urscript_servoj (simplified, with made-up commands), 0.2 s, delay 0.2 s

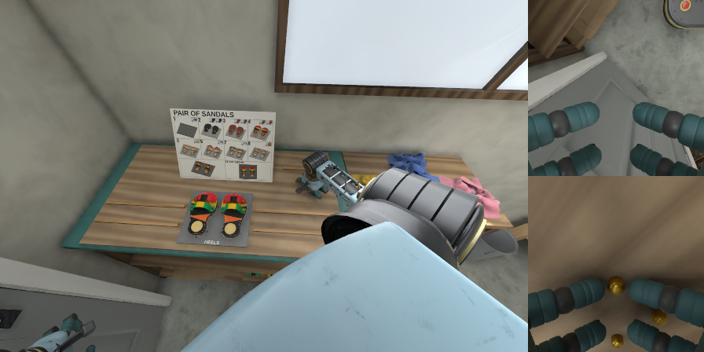R joints -18 33 13 93 24 -81 -9, 321 -501 859, 0 -21 -98, 100 2 0, 16, tips 19 -15 108, 19 17 108, -19 16 109, -19 -15 109. L joints -18 8 13 128 13 -101 -6, 342 315 962, 17 0 -98, -98 0 -17, 22, tips 19 19 109, 19 -19 109, -19 -19 109, -19 19 109. Torso joints 873. Base. Head -40 53. Camera 108 -48 1565, 46 -39 -80, -64 -77 0
right: servoj([-0.3063, 0.5743, 0.2319, 1.6268, 0.4105, -1.4051, -0.1547])
right: rq_move(220)
right: set_thumb([0.019, -0.015, 0.108])
right: set_index([0.019, 0.017, 0.108])
right: set_middle([-0.019, 0.016, 0.109])
right: set_ring([-0.019, -0.015, 0.109])
left: servoj([-0.3188, 0.1397, 0.2257, 2.2310, 0.2299, -1.7629, -0.0967])
left: rq_move(206)
left: set_thumb([0.019, 0.019, 0.109])
left: set_index([0.019, -0.019, 0.109])
left: set_middle([-0.019, -0.019, 0.109])
left: set_ring([-0.019, 0.019, 0.109])
set_torso([0.873])
set_base([0.000, 0.000, 0.0000])
set_head([-0.6971, 0.9258])

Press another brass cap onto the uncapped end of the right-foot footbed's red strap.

right: servoj([-0.3046, 0.5731, 0.2287, 1.6221, 0.4060, -1.4012, -0.1526])
right: rq_move(245)
right: set_thumb([0.019, -0.010, 0.109])
right: set_index([0.019, 0.011, 0.109])
right: set_middle([-0.019, 0.009, 0.109])
right: set_ring([-0.019, -0.009, 0.109])
left: servoj([-0.3174, 0.1398, 0.2245, 2.2310, 0.2290, -1.7643, -0.0959])
left: set_middle([-0.019, -0.018, 0.109])
left: set_ring([-0.019, 0.018, 0.108])
set_base([0.000, 0.000, 0.0005])
set_head([-0.6954, 0.9258])
